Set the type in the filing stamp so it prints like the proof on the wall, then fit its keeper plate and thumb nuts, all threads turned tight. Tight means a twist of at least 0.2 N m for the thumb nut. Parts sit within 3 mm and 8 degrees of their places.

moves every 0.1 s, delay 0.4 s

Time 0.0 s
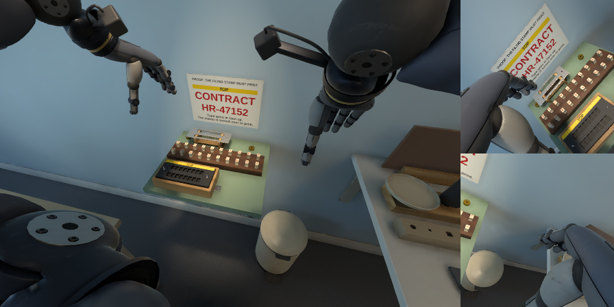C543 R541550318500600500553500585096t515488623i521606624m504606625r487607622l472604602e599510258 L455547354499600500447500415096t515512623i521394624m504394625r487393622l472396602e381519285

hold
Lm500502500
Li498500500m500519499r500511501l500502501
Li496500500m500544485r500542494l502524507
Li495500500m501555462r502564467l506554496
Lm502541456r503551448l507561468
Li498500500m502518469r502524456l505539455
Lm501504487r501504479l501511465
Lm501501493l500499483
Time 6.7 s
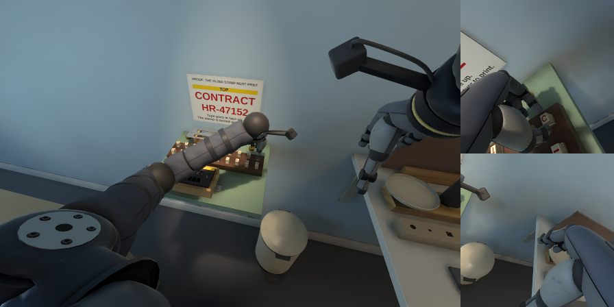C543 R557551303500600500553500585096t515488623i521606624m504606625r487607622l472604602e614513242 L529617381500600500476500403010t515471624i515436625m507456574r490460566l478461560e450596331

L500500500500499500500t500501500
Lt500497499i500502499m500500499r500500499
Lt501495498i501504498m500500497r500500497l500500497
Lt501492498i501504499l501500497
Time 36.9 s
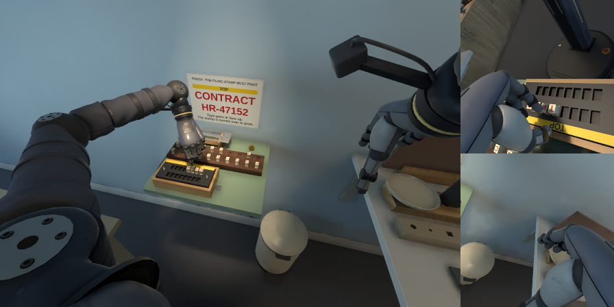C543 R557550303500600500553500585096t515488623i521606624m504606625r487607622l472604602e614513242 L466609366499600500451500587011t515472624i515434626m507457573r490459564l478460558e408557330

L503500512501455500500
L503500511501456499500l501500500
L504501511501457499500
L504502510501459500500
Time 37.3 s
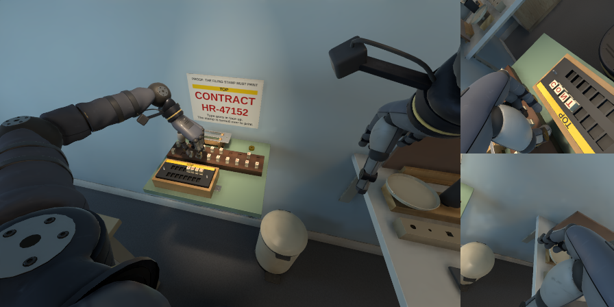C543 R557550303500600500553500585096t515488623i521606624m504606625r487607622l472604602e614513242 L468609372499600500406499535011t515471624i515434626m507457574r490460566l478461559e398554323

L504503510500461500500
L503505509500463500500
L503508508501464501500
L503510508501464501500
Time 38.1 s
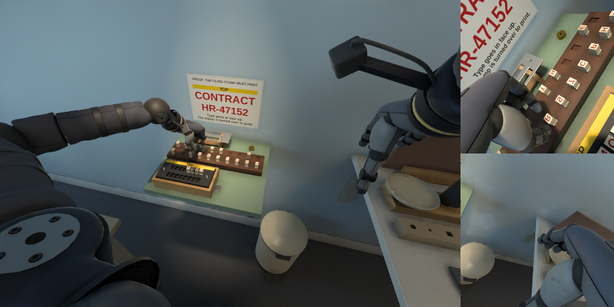C543 R557550303500600500553500585096t515488623i521606624m504606625r487607622l472604602e614513242 L470612381500600499438499421011t515471624i515434626m507457574r490460566l479461559e391552315

hold
L500500499500500500500
L500500500
L500502500t500496500i501506500
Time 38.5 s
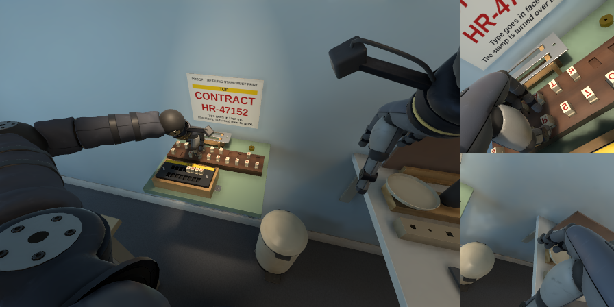C543 R557550303500600500553500585096t515488623i521606624m504606625r487607622l472604602e614513242 L471617383500600500475500403011t515471624i515434626m507457574r490460566l479461559e395554319

L501508499t500495500
L501513499i501507500
L500509500t500496500i501507500
Lt500499500i500503499
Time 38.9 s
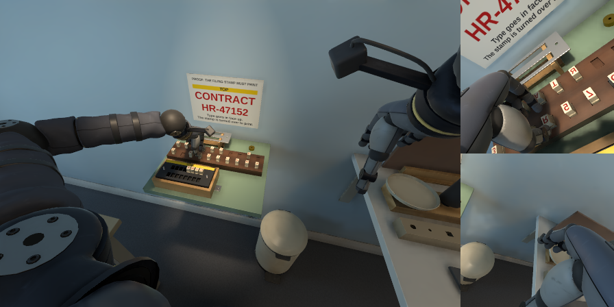C543 R557550303500600500553500585096t515488623i521606624m504606625r487607622l472604602e614513242 L471617383500600500476500403010t515471624i515435626m507457574r490460566l479461559e395554320

Lt500495498i500506497m500500498r500500498l500500498
Lt500494498m500500497r500500497
Lt501491498i501507498m500500497l500500497
Lm500500497r500500497
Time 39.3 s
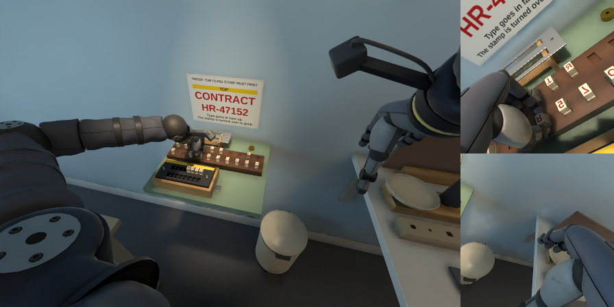C543 R557550303500600500553500585096t515488623i521606624m504606625r487607622l472604602e614513242 L471621383500600500476500403004t515467625i516441627m507457574r490460566l479461559e396555320

L500497500500501500500t501493499m500500497r500500497l501499498
L500490500500503500500i501508498m500500497l500499498
L500483500500506500500
L500482498500518500500m500499498r500499499
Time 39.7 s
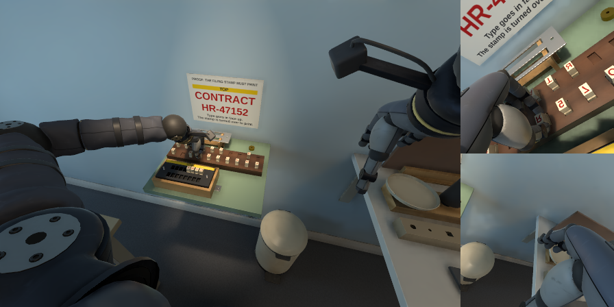C543 R557550303500600500553500585096t515488623i521606624m504606625r487607622l472604602e614513242 L471621383500600500476500403003t515467624i516441626m507457571r490460563l479461557e396555320

L499484497500531500500
L497486496500536500500
L497488495500536499500
L497490493500536499500
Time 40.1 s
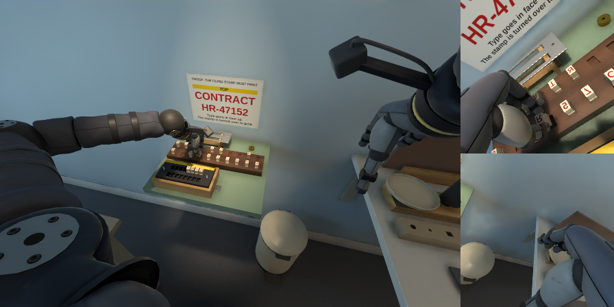C543 R557550303500600500553500585096t515488623i521606624m504606625r487607622l472604602e614513242 L471616383500600500467500405003t515467625i516442626m507456568r490460561l478460555e395554319

L496493492500537499500
L495495491500538500500
L496496491500539500500
L496498490499540500500
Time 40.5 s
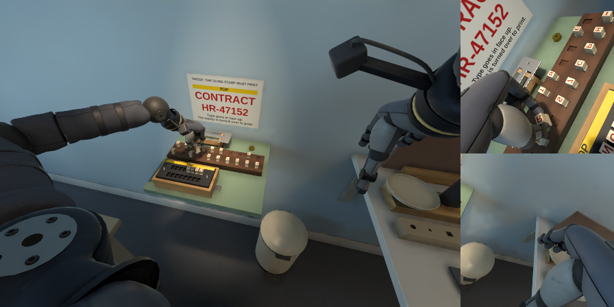C543 R557550303500600500553500585096t515488623i521606624m504606625r487607622l472604602e614513242 L470610381500600500424500435004t515467625i516442626m507455567r490459560l478460554e391551315

L496499490499541500500
L495499489500541500500e516503517
L495500489500541500500
L495500490500540500500
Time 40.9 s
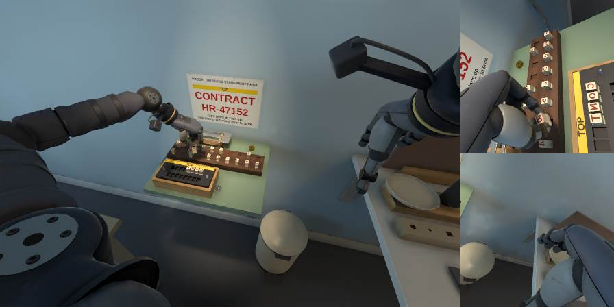C543 R557550303500600500553500585096t515488623i521606624m504606625r487607622l472604602e614513242 L468608377500600500401500488004t515467625i516442626m507455567r490459560l478460554e392552317

L495501489500540501500
L495501489500541501500
L495500489500541501500
L495500488500540501500e518501513
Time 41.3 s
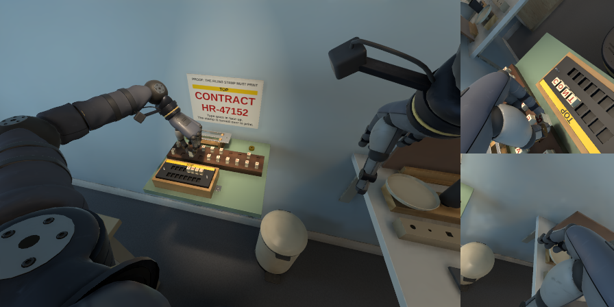C543 R557551303500600500553500585096t515488623i521606624m504606625r487607622l472604602e614513242 L466608372501600500413500549004t515467625i516442626m507455567r490459560l478460554e399554323

L494501488500540501500e515498511
L493502487500540502500
L493503487500539502500
L495508490500530501500
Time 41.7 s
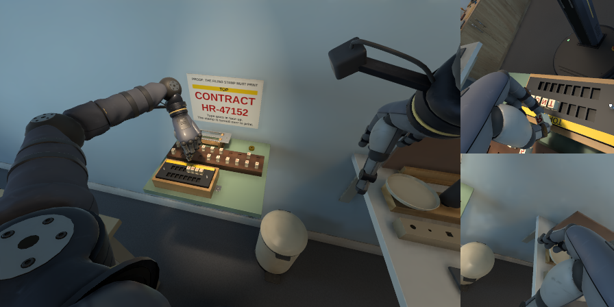C543 R557551303500600500553500585096t515488623i521606624m504606625r487607622l472604602e614513242 L463608367501600500457500590004t515467625i516442626m507455567r490459560l478460554e407557330

L498514495500516501500
L499513498500506501500
L500506500
hold
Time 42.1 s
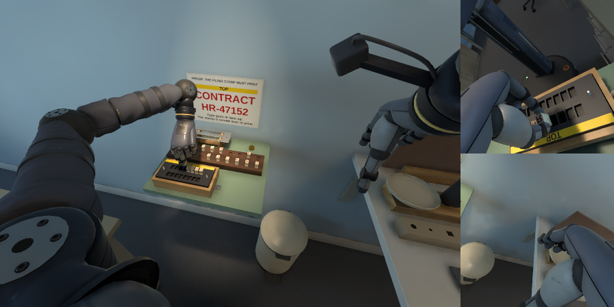C543 R557550303500600500553500585096t515488623i521606624m504606625r487607622l472604602e614513242 L460608362501600500514500599004t515467625i516442626m507455567r490459560l478460554e412556333

hold
hold
L500501500
L500504500500499500500
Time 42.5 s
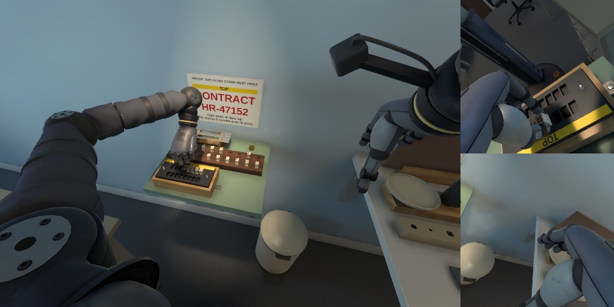C543 R557550303500600500553500585096t515488623i521606624m504606625r487607622l472604602e614513242 L460612361500600500524500597004t515467625i516442626m507455567r490459560l478460554e413557333

L500506499
L500505499
L500505500
L500504500
hold
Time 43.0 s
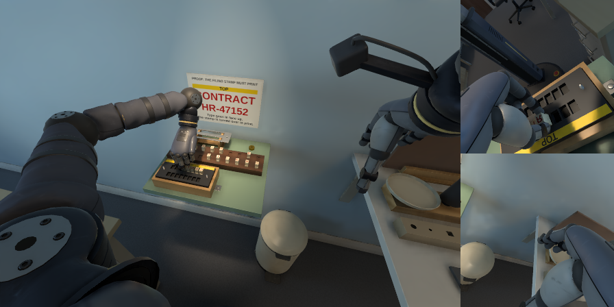C543 R557550303500600500553500585096t515488623i521606624m504606625r487607622l472604602e614513242 L460613361500600500523500597004t515467625i516442626m507455567r490459560l478460554e413558333

hold
Lt500493498i501506499r500499499
L500501500t500496499i500503499
Lt500501500i500500499r500501500
